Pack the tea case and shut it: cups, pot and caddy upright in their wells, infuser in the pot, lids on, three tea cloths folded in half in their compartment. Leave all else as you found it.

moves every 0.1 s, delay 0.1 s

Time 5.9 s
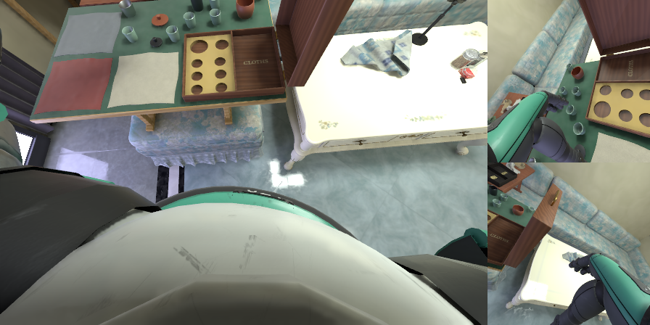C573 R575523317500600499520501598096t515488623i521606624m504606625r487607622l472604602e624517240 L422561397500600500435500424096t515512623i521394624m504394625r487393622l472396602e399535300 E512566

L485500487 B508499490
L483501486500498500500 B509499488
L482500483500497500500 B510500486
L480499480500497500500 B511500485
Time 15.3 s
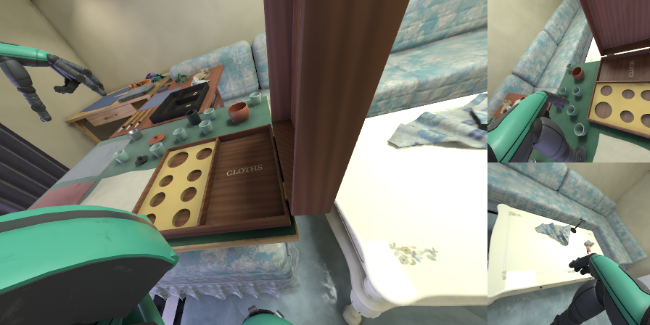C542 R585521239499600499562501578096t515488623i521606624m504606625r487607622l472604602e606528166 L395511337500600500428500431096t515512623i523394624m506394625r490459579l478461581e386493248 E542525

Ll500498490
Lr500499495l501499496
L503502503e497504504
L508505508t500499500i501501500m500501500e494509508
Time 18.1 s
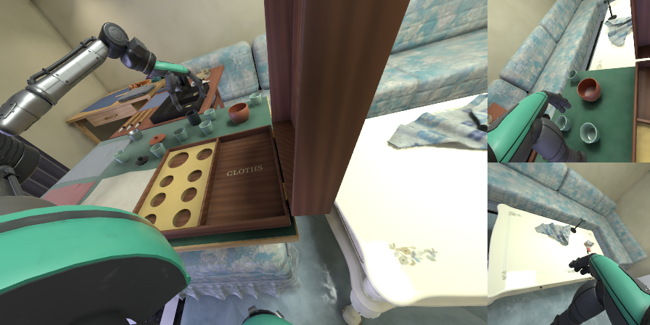C542 R585521239499600499562501578096t515488623i521606624m504606625r487607622l472604602e606528166 L440541382500600500428499430080t515501624i524405626m506406625r490460566l478461560e392512292 E542525

L502516502t500496501i500501500l501500499
L503520503501500500500t500488501i500505501m500505500r500500498l501500498
L503524503t500498500i500503500m500503500r499500500l501500500
L503525502t500493500i500503500m500504500r500500499l500500499
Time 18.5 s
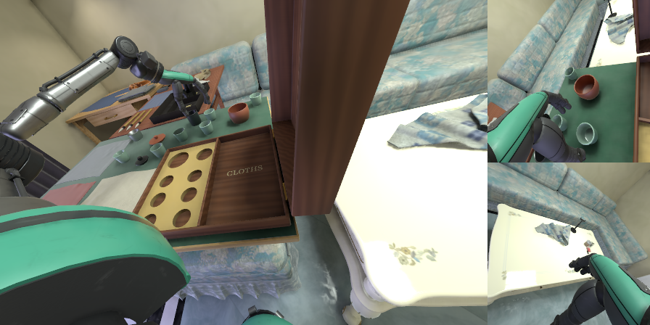C542 R585521239499600499562501578096t515488623i521606624m504606625r487607622l472604602e606528166 L441548383500600500428500430074t515496625i524407626m506408625r490460566l479461559e392513292 E542525

L502523501t500504499i500498499m501500500r500500501l500500501
L501520501i500500499m500499500
L500519500
L500518499i500501500
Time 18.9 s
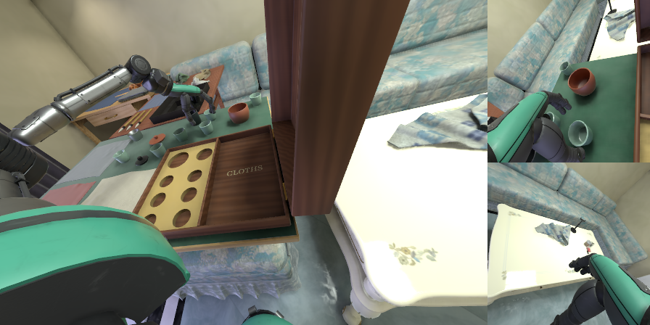C542 R585521239499600499562501578096t515488623i521606624m504606625r487607622l472604602e606528166 L442559384500600500429500430071t515495624i524409625m506410625r490460566l479461559e391515292 E542525

L500515500
L500511500
L500506500500500499500
hold
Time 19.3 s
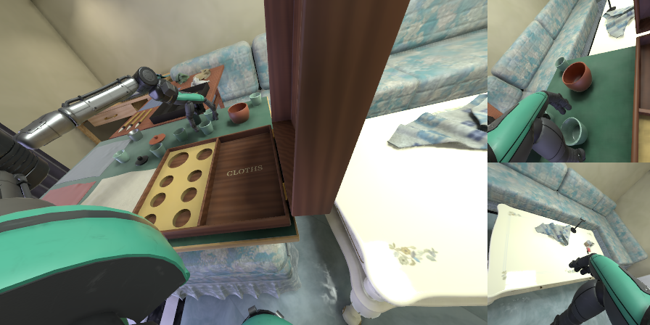C542 R585521239499600499562501578096t515488623i521606624m504606625r487607622l472604602e606528166 L442565384500600500428500430072t515496624i524410625m506409625r490460566l479461560e391516292 E542525

hold
hold
L498500499t500495500i500505500m500505500
L497500498t500493500i500508500m500508500
Lt500488500i500512500m500512500
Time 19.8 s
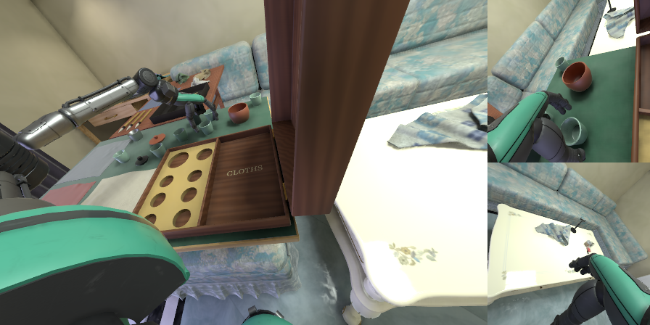C542 R585521239499600499562501578096t515488623i521606624m504606625r487607622l472604602e606528166 L442565384500600500429500430070t515496624i524411625m506410625r490460566l479461560e391516292 E542525

Lt500488500i500512500m500512500
Lt500489500i500512500m500512500
Lt500490500i500505500m500505500
Lt500503500i500505500m500500499
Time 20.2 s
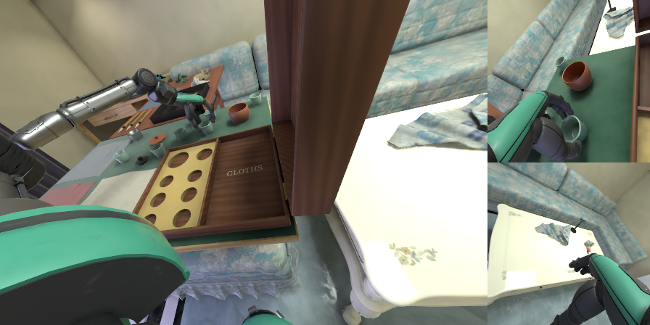C542 R585521239499600499562501578096t515488623i521606624m504606625r487607622l472604602e606528166 L441565384500600500429500430043t515483624i524425625m506424626r490460566l479461560e391515291 E542525

Lt500498500i500501500m500503499
Lt500493498i499504499m500506498r500500498l500500498
Lt501485498i499505499m500508499r500500497
Ll501500497
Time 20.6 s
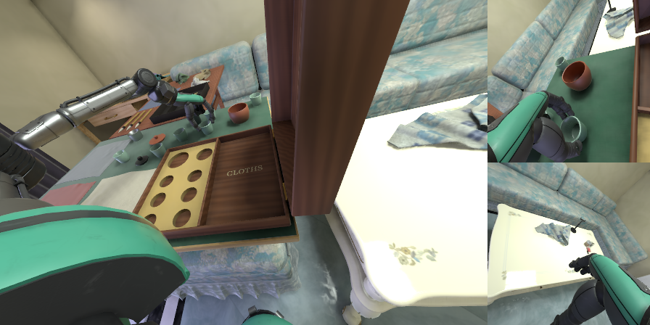C542 R585521239499600499562501578096t515488623i521606624m504606625r487607622l472604602e606528166 L441565384500600500429500430042t515483624i524428625m506426625r490460566l479461559e391515291 E542525

Lt501485498i500507499m500508498r500500497
Lm500509498r500500497l501499497
hold
Lr500500497l500500498
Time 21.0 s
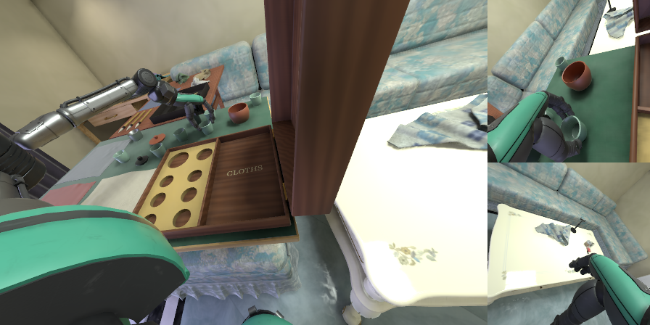C542 R585521239499600499562501578096t515488623i521606624m504606625r487607622l472604602e606528166 L441565384500600500429500430040t516482624i524428625m506426625r490460562l479460556e391515291 E542525

Ll500500498
Lr500499497l500500498
hold
Lr500499498l500499498
hold
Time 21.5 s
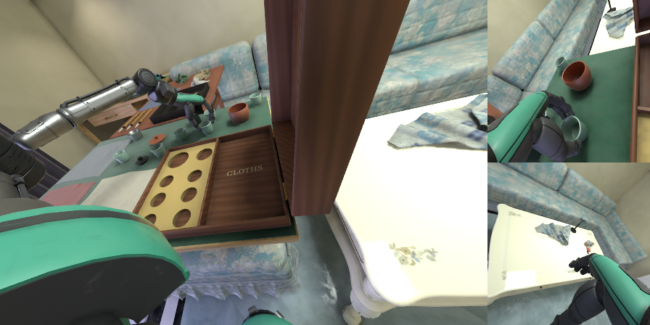C542 R585521239499600499562501578096t515488623i521606624m504606625r487607622l472604602e606528166 L441565384500600500429500430040t516482624i524428625m506426626r490459558l479460552e391515291 E542525

L499498500
L499493500r499499499l500499499
L500486500
L500478500
L500472498r500498499
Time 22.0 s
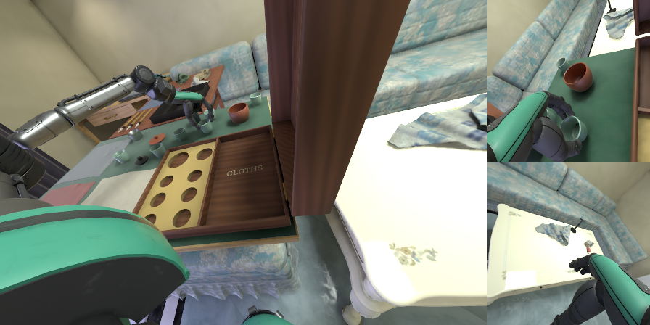C542 R585521239499600499562501578096t515488623i521606624m504606625r487607622l472604602e606528166 L441562384500600500429500430040t516482624i524428625m506426626r490458556l478458551e391515291 E542525

L500469493500501500500
L500470485500503501500e498486489
L500479472500506501500e493481479
L501489460500508500500
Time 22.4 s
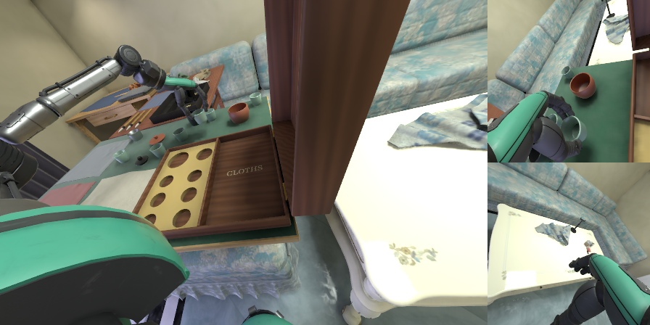C542 R585521239499600499562501578096t515488623i521606624m504606625r487607622l472604602e606528166 L441550381500600500427500432040t516482624i524428625m506426626r490457556l478458551e390512289 E542525

L500495455500509499500
L500499454499510500500
L501500454499510500500
L501500454499509500500
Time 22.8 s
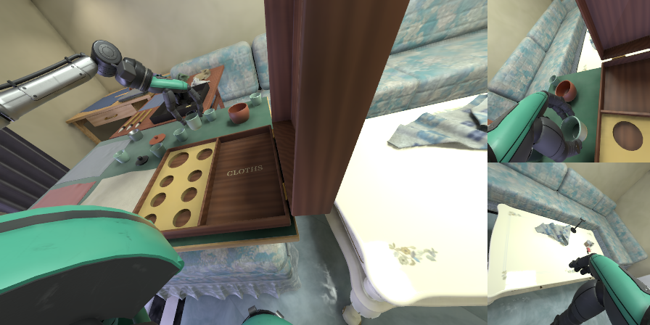C542 R585521239499600499562501578096t515488623i521606624m504606625r487607622l472604602e606528166 L441547363500600501419500441040t516482624i524428625m506426626r490457556l478458551e385506276 E542525

L500499453499509500500
L500499453499510500500
L501499454499510500500e492509468
L501499454499509500500e489522471
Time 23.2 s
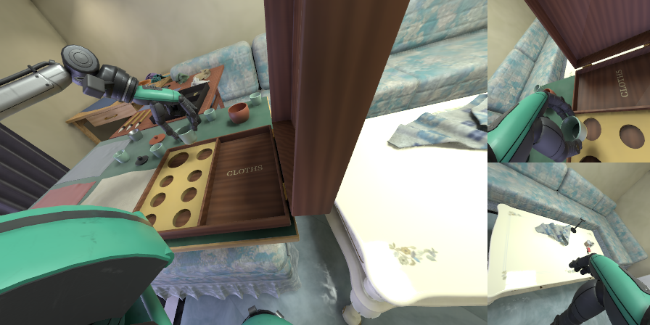C542 R585521239499600499562501578096t515488623i521606624m504606625r487607622l472604602e606528166 L442547343500600501412500453040t516482624i524428625m506426626r490457556l478458551e381505260 E542525

L500500454499509500500e488534475
L500499455500510500500e489540478
L500500455499510500500e492540481
L500502458499509501500e495538483
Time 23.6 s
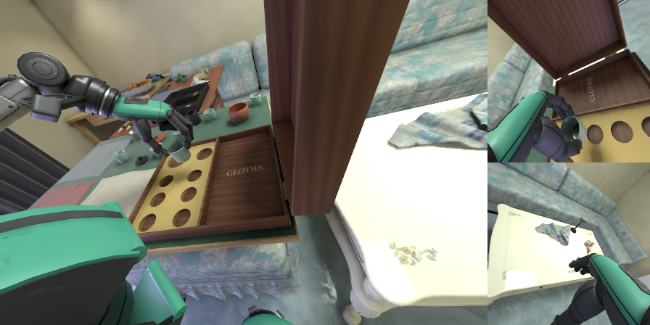C542 R585521239499600499562501578096t515488623i521606624m504606625r487607622l472604602e606528166 L442547323500600501406501465040t516482624i524429625m506426626r490457556l478458551e377517248 E542525

L500508467499507501500e498533486
L500515478499504500500e500527489
L500516489499502500500e500520493
L500513496e500513497
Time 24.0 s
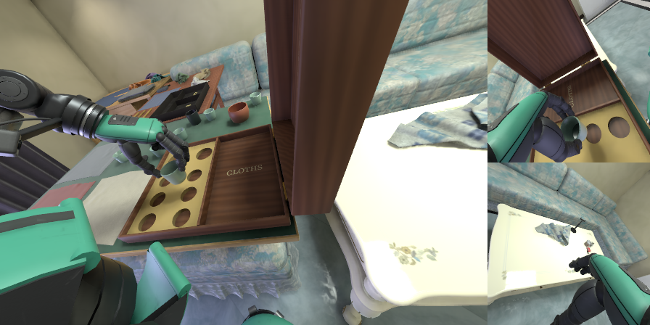C542 R585521239499600499562501578096t515488623i521606624m504606625r487607622l472604602e606528166 L442551309500600501403500475040t516482624i524428625m506426626r490457556l478458551e376532241 E542525

L500508499
hold
L500500500
hold
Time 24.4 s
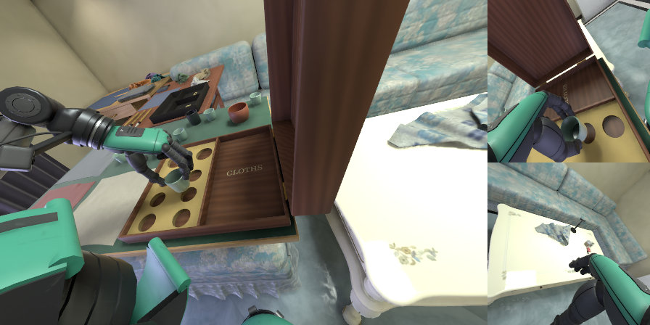C542 R585521239499600499562501578096t515488623i521606624m504606625r487607622l472604602e606528166 L442555308500600500403500476040t516482624i524428625m506426626r490457556l478458551e376535240 E542525

hold
L501505499
L501510498
L501512498
L501511498
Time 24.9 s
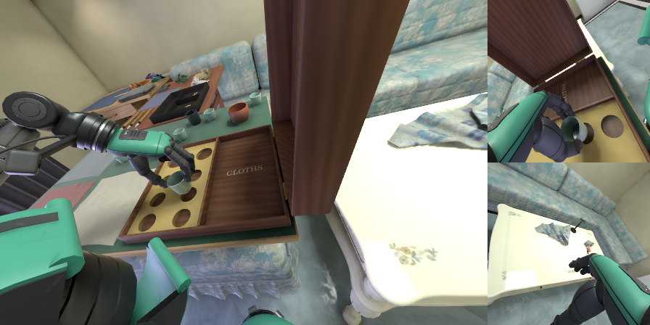C542 R585521239499600499562501578096t515488623i521606624m504606625r487607622l472604602e606528166 L443556308500600500403500476040t516482624i524428625m506426626r490457556l478458551e376535239 E542525

L501510499
L500509500
L500508500
L500507499
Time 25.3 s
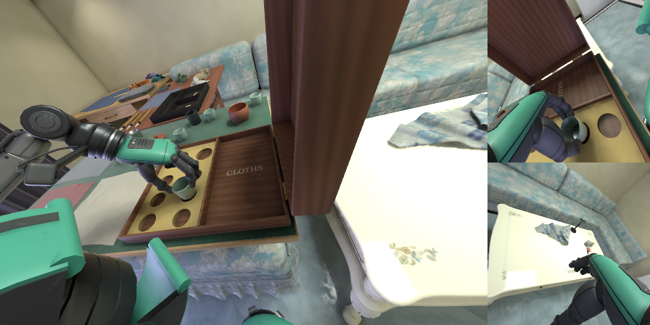C542 R585521239499600499562501578096t515488623i521606624m504606625r487607622l472604602e606528166 L443561307500600500403500475040t516482624i524428625m506426626r490457556l478458551e376536237 E542525

L500504500
L500501500
hold
hold
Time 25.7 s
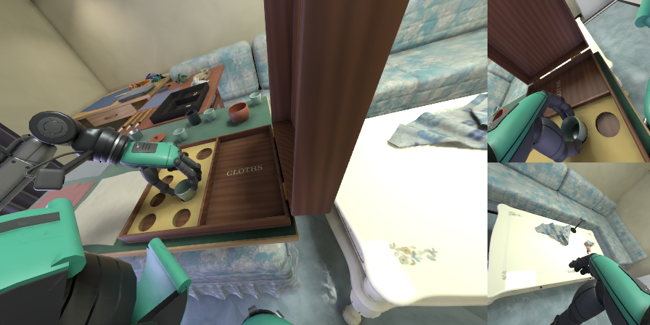C542 R585521239499600499562501578096t515488623i521606624m504606625r487607622l472604602e606528166 L443564307500600500403500476040t516482624i524429625m506426626r490457556l478458551e376536237 E542525

Lt500492499i499503500m500505499
Lt501500500i500501500m500501500
Lt500501500i500499500m500499500
Lt500501500i500498500m500498500
Lt500501500i500497500m500497500
Lt500502500i500497500m500497500
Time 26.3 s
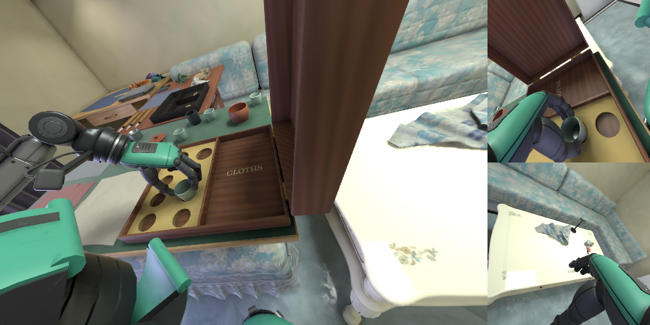C542 R585521239499600499562501578096t515488623i521606624m504606625r487607622l472604602e606528166 L443564307500600500403500476044t516484625i524427626m506425626r490457556l478458551e376536237 E542525

L500500500t499508500i500491500m500492500r500502504l500501503
Lt499507500i500490500m500492500
Lt499504500r500502507l501502506
Lr500500504l500501504
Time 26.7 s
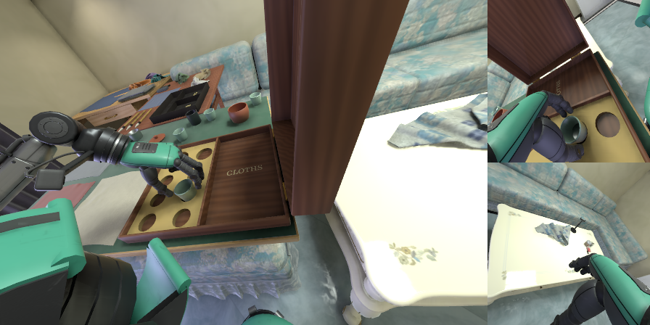C542 R585521239499600499562501578096t515488623i521606624m504606625r487607622l472604602e606528166 L443564307500600500403500475059t515491625i524417626m506417626r490459559l478459553e376536237 E542525

Lr500500504l500500503
Lr500500502l500500502
Lr500500502
Lr500500502
Ll501500501
Lr500501501
Lr500501501
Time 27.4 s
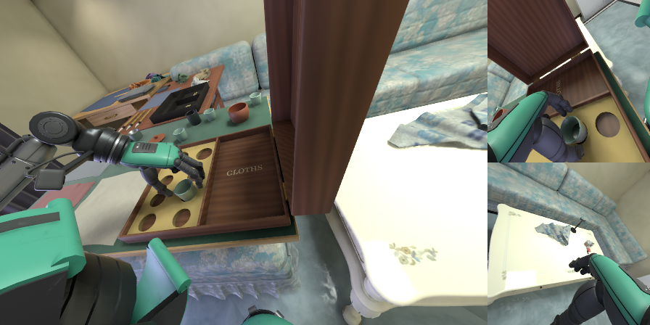C542 R585521239499600499562501578096t515488623i521606624m504606625r487607622l472604602e606528166 L443564307500600500403500476060t515491625i524415626m506415626r490459566l479460559e376536237 E542525

Ll500501501
hold
L500496500
L500490500
L500483500
L500476499
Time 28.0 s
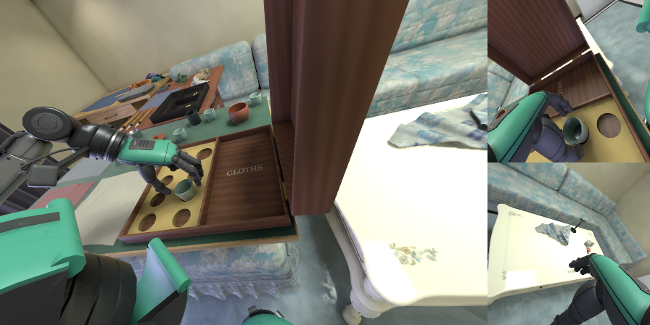C542 R585521239499600499562501578096t515488623i521606624m504606625r487607622l472604602e606528166 L443561308500600500403500475060t515491625i524415626m506415626r490460566l478461560e376536237 E542525

L500472502
L499469506e498496520
L499474517500498500500t500501500
L500484534500495500500
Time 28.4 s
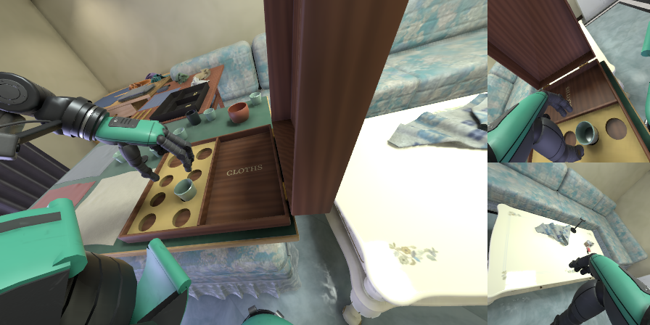C542 R585521239499600499562501578096t515488623i521606624m504606625r487607622l472604602e606528166 L443548309500600501403500475060t515491625i524415626m506415626r490460566l478461560e375534243 E542525

L500493546500492500500i500499500m500499500
L499498550500492500500
L498499550500492500500t500501500
L498500550501492500500
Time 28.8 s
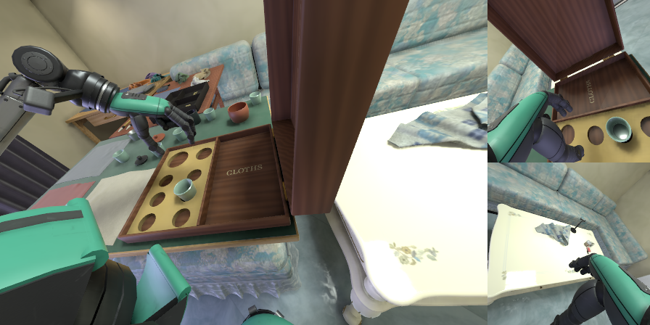C542 R585520239499600499562501578096t515488623i521606624m504606625r487607622l472604602e606528166 L442545328500600499406499465062t515491625i524415626m506415626r490460566l478461560e376528257 E542525

L499500551501492500500t500502500i500499500m500499500
L499500551501492500500
L499500551501491500500i500498500m500498500
L498499551501491500500
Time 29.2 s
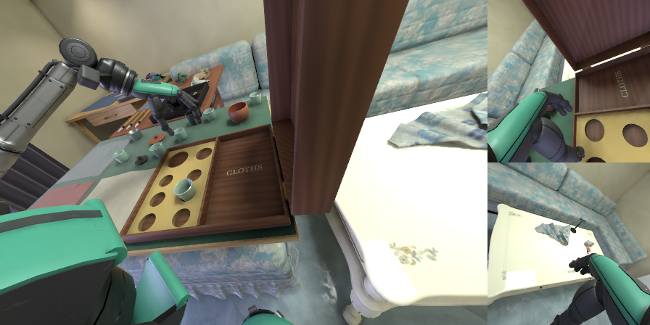C542 R585521239499600499562501578096t515488623i521606624m504606625r487607622l472604602e606528166 L442545350500600499411500455064t515493625i524414626m506414626r490460566l478461560e379525273 E542525

L498499551501492500500t500501500
L498500551501492500500
L498500551502492501500t500501500i499499500m500499500
L498499551502492501500t500501500
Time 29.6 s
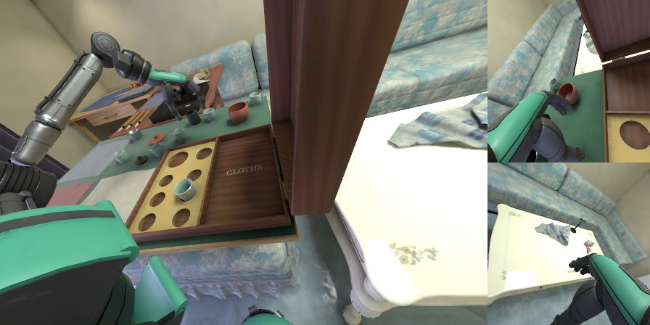C542 R585521239499600499562501578096t515488623i521606624m504606625r487607622l472604602e606528166 L441544372501600499417500444066t515494625i524413626m507413626r490460566l478461560e387526288 E542525

L499499551501492500500t500502500i500499500
L498500551501491500500i500499500m500499500
L498502548501492501500e537502533
L499504543501493501500i500499500
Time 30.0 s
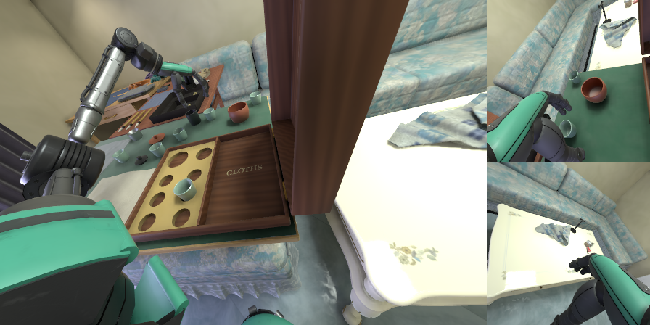C542 R585521239499600499562501578096t515488623i521606624m504606625r487607622l472604602e606528166 L440544393501600499424500435069t515495625i524412626m507412626r490460566l478461560e400530304 E542525

L501508535502495501500
L502516525
L501517517
L500515511
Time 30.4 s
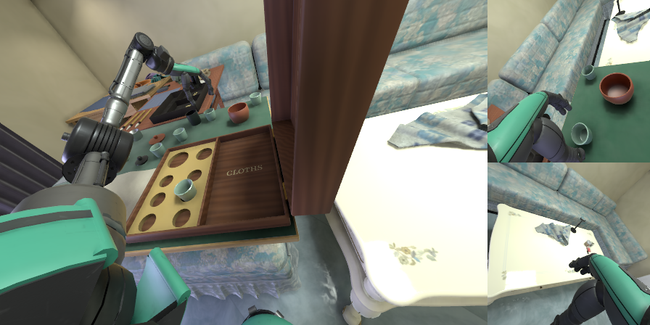C542 R585521239499600499562501578096t515488623i521606624m504606625r487607622l472604602e606528166 L441550406501600500428500431069t515495625i524411626m507411626r490460566l478461560e413530314 E542525

L501509506
L501504503
hold
hold
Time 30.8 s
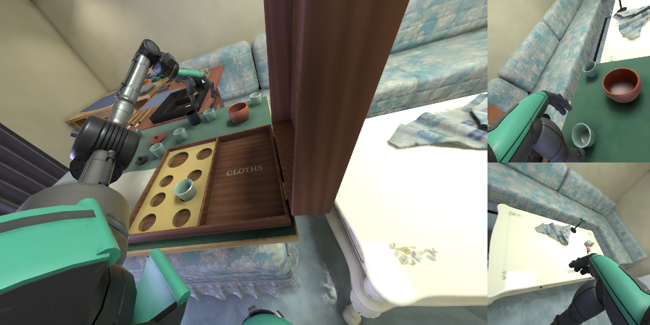C542 R585521239499600499562501578096t515488623i521606624m504606625r487607622l472604602e606528166 L441553409500600500428501430069t515495625i524411626m507411626r490460566l478461560e416531315 E542525

L499499499
hold
hold
hold
L499504500
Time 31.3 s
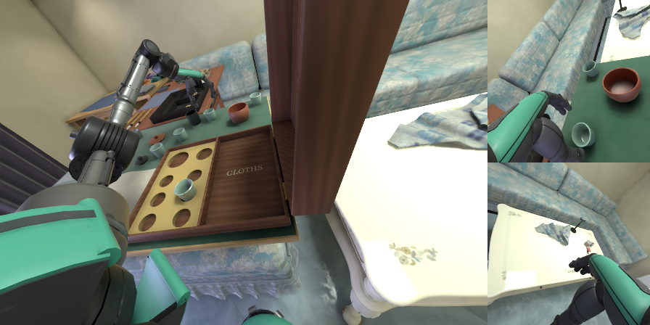C542 R585521239499600499562501578096t515488623i521606624m504606625r487607622l472604602e606528166 L441553409500600501428501430069t515495625i524411626m507411626r490460566l478461560e416531315 E542525

L498509500
L498513500
L498515500
L499515499
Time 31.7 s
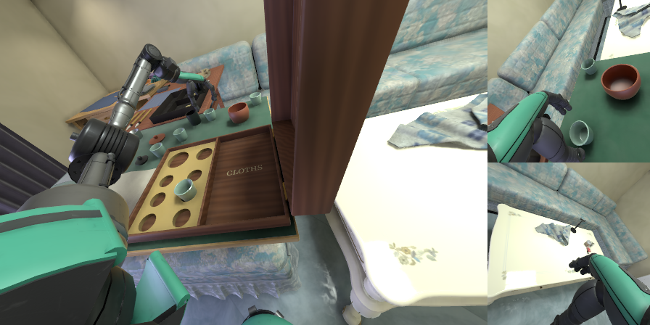C542 R585521239499600499562501578096t515488623i521606624m504606625r487607622l472604602e606528166 L441557409500600501428501430069t515495625i524411626m507411626r490460566l478461560e415532315 E542525

L499514499
L500513500499500500500
L500511500
L500506500
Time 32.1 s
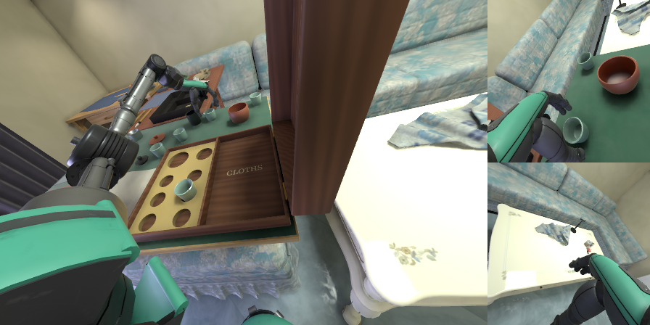C542 R585521239499600499562501578096t515488623i521606624m504606625r487607622l472604602e606528166 L440563409500600500428500430069t515495625i524411626m507411626r490460566l478461560e413534314 E542525

hold
hold
Lt500499500i500501500m500503500
Lt500493500i500507500m500508500
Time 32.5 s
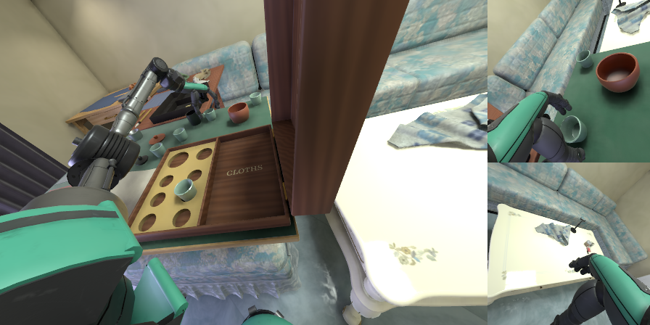C542 R585521239499600499562501578096t515488623i521606624m504606625r487607622l472604602e606528166 L440565409500600500428500430069t515495625i524411626m507411626r490460566l478461560e413535314 E542525

Lt500490500i500511500m500512500
Lt500490500i500511500m500512500
L500500499t500490500i500511500m500512500
Lt500491500i500505500m500506500
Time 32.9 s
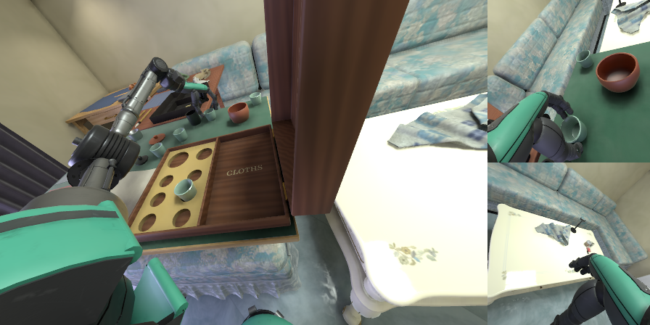C542 R585521239499600499562501578096t515488623i521606624m504606625r487607622l472604602e606528166 L440565409500600500428500430050t515487625i524421626m507423626r490460566l478461560e413535314 E542525

Lt500502500i500506500m500501500
Lt500499499i500502499m500504498
Lt501493499i500504499m500507498r500500498l501499498
Lt501485498i499505499m500508498r500500497
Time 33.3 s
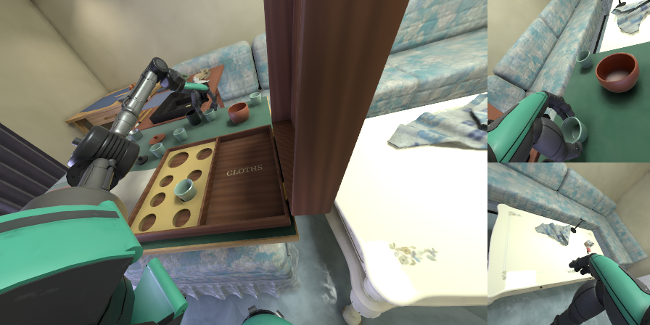C542 R585521239499600499562501578096t515488623i521606624m504606625r487607622l472604602e606528166 L440565409500600500428500430043t515486625i524428625m507427626r490460566l478461560e413535314 E542525

Lt501484498l501499497
Lt501484497i499506499m499509497r500500497
Lt500487498m499509498r500500497l500500498
Lt500490498i500505499m500508498r500500497l500500498
L500499500r500500497l500500498
